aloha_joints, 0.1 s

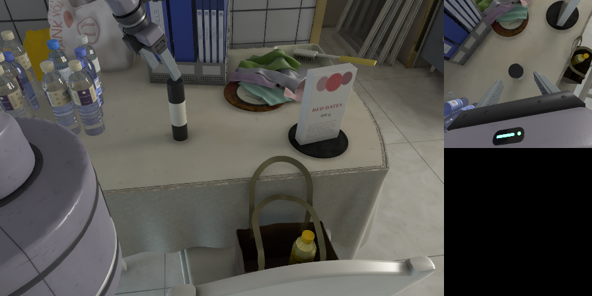R joints -20 33 119 -61 14 -102, 508 126 1023, 40 -5 -92, -10 -99 1, 80. Torso joints 255. Camera -29 -483 1450, 59 46 -66, 61 -79 0
[-0.353, 0.577, 2.076, -1.070, 0.250, -1.787, 0.72, 0.255]

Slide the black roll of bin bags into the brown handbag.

[-0.356, 0.579, 2.072, -1.025, 0.244, -1.837, 0.72, 0.255]
